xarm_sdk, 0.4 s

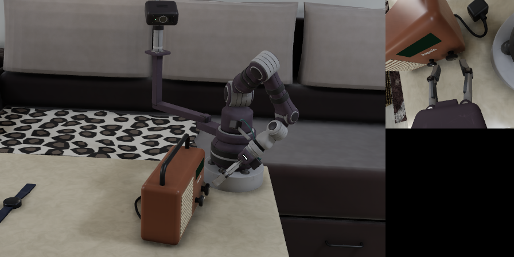R 140 81 72, 55 -44 -71, -80 -52 -30, 42. Camera 1065 926 667, -65 -67 -35, -73 68 4
arm.set_servo_cartesian([140.3, 81.3, 71.7, -157.0, -39.6, -72.2])
arm.set_gripper_position(390)

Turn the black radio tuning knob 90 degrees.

arm.set_servo_cartesian([119.1, 108.6, 110.2, -157.1, -39.7, -72.2])
arm.set_gripper_position(741)
